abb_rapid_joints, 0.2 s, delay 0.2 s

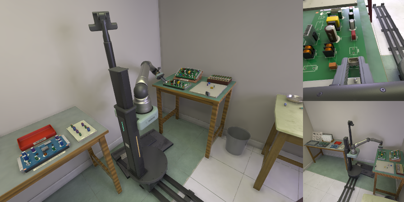R joints -37 69 -9 47 -38 98 -51, 627 206 37, 0 -84 -54, -100 1 0, 19. Torso joints 466. Base. Camera -602 -723 607, 63 61 -47, 66 -75 -8
MoveAbsJ [-37.4,69.4,-9.0,47.4,-37.9,98.2,-51.4], vmax, fine, tool0;
g_MoveTo 18.7;
Set_torso [465.8];
Set_base [0.0,0.0,0.0];

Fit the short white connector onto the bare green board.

MoveAbsJ [-37.4,70.0,-9.0,47.4,-37.8,97.8,-51.0], vmax, fine, tool0;
g_MoveTo 0.4;
